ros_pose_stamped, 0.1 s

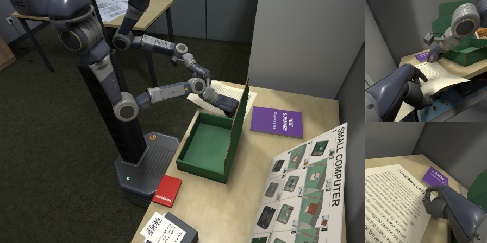R 512 51 -4, 17 12 -98, 97 15 19, 0, tips 33 78 94, 29 111 121, 6 40 64, -10 38 59, -22 37 54. L 346 150 27, 29 -49 -82, -93 6 -37, 27, tips 15 -17 124, 15 -74 125, 6 -44 74, -10 -40 66, -21 -39 59. Base. Camera 654 -724 786, -31 61 -73, 93 37 -9
right_pose: {position: {x: 0.5120, y: 0.0512, z: -0.0040}, orientation: {x: 0.645, y: 0.757, z: 0.102, w: 0.026}}
right_gripper: {position: 0.0000}
right_thumb: {thumb_x: 0.0330, thumb_y: 0.0782, thumb_z: 0.0942}
right_index: {index_x: 0.0288, index_y: 0.1106, index_z: 0.1213}
right_middle: {middle_x: 0.0056, middle_y: 0.0401, middle_z: 0.0637}
right_ring: {ring_x: -0.0100, ring_y: 0.0379, ring_z: 0.0589}
right_little: {little_x: -0.0220, little_y: 0.0372, little_z: 0.0545}
left_pose: {position: {x: 0.3463, y: 0.1503, z: 0.0271}, orientation: {x: 0.617, y: -0.727, z: 0.297, w: 0.050}}
left_gripper: {position: 0.0266}
left_thumb: {thumb_x: 0.0152, thumb_y: -0.0175, thumb_z: 0.1243}
left_index: {index_x: 0.0155, index_y: -0.0742, index_z: 0.1254}
left_middle: {middle_x: 0.0060, middle_y: -0.0438, middle_z: 0.0743}
left_ring: {ring_x: -0.0095, ring_y: -0.0400, ring_z: 0.0660}
left_little: {little_x: -0.0214, little_y: -0.0393, little_z: 0.0593}
base: {forward: 0.0000, left: 0.0000, turn_left: 0.000}

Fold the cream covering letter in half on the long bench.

right_pose: {position: {x: 0.5099, y: 0.0505, z: -0.0077}, orientation: {x: 0.646, y: 0.757, z: 0.093, w: 0.023}}
right_thumb: {thumb_x: 0.0330, thumb_y: 0.0781, thumb_z: 0.0942}
right_index: {index_x: 0.0286, index_y: 0.1067, index_z: 0.1229}
right_middle: {middle_x: 0.0056, middle_y: 0.0401, middle_z: 0.0636}
right_ring: {ring_x: -0.0097, ring_y: 0.0375, ring_z: 0.0595}
right_little: {little_x: -0.0213, little_y: 0.0373, little_z: 0.0545}
left_pose: {position: {x: 0.3470, y: 0.1504, z: 0.0367}, orientation: {x: 0.616, y: -0.728, z: 0.297, w: 0.050}}
left_gripper: {position: 0.0192}
left_thumb: {thumb_x: 0.0152, thumb_y: -0.0241, thumb_z: 0.1233}
left_index: {index_x: 0.0155, index_y: -0.0689, index_z: 0.1245}
left_middle: {middle_x: 0.0060, middle_y: -0.0438, middle_z: 0.0718}
left_ring: {ring_x: -0.0095, ring_y: -0.0405, ring_z: 0.0635}
left_little: {little_x: -0.0214, little_y: -0.0393, little_z: 0.0573}
base: {forward: -0.0001, left: 0.0001, turn_left: 0.000}
